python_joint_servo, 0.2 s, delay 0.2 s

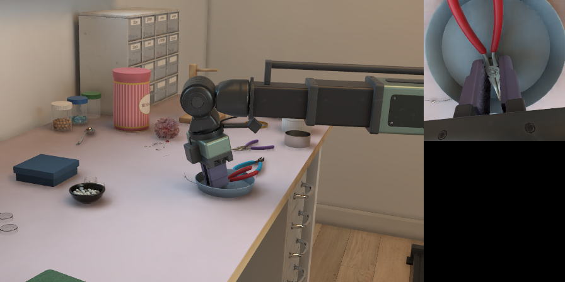R joints -17 98 86 -7 -103 151, 577 136 21, -18 -18 -97, -70 71 0, 14. Torso joints 479. Camera 222 1217 433, 31 -91 -28, -94 -33 4
arm.servo_j([-0.292, 0.098, 0.086, -0.123, -1.795, 2.640])
arm.gripper.move(0.014)
torso.move(0.479)

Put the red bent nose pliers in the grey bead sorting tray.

arm.gripper.move(0.031)
torso.move(0.477)
